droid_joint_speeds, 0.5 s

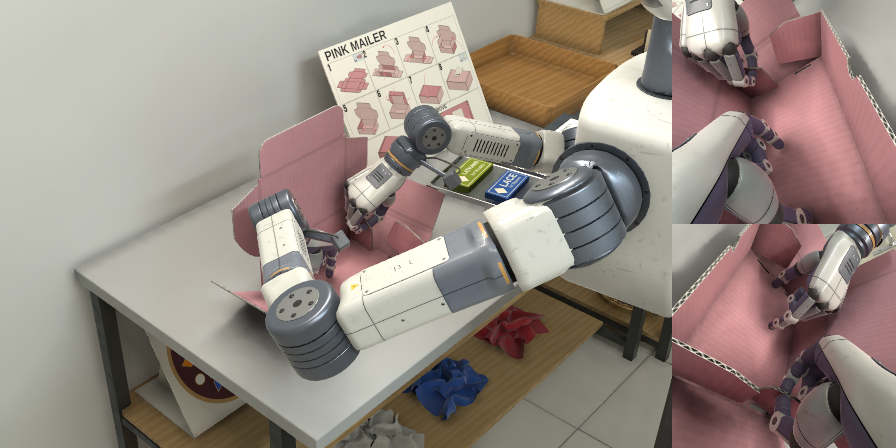R joints 36 27 -46 102 47 -67 -31, 547 -51 46, 30 -8 -95, 27 96 0, 0, tips 18 38 106, 19 51 108, 7 44 66, -10 40 59, -21 40 53. L joints 56 39 -71 88 89 -57 -43, 536 103 16, 1 0 -100, -16 99 0, 49, tips 15 -3 125, 15 -90 125, 7 -44 74, -10 -40 66, -21 -39 59. Torso joints 670. Base. Camera -240 1121 967, 49 -68 -54, -81 -59 0

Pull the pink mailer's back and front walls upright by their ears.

[-0.04, 0.00, -0.01, -0.03, -0.01, 0.06, -0.02, 1.00, 0.000, 0.000, 0.000, 0.000, 0.000, 0.000, 0.000, 0.002, -0.005, -0.001, 0.004, -0.003, -0.001, 0.002, -0.002, 0.00, -0.01, 0.00, -0.01, 0.00, 0.00, 0.00, 0.64, 0.002, 0.000, 0.000, 0.000, 0.000, 0.000, 0.000, 0.000, 0.000, 0.000, 0.000, 0.000, 0.000, 0.000, 0.000, -0.001, 0.000, 0.000, 0.000]
